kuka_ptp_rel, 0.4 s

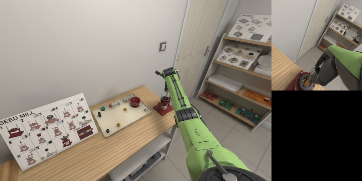R joints 49 36 56 -78 51, 625 -569 1075, 14 2 -99, 33 -94 2, 15, tips 15 28 124, 16 70 125, 6 45 63, -10 43 56. Torso joints 812. Base. Camera 127 -40 1581, 71 -36 -61, -46 -89 0

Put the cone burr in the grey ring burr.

PTP_REL {A1 -3.07, A2 0.18, A3 2.20, A4 1.48, A5 7.94}
GRIP(0.0)
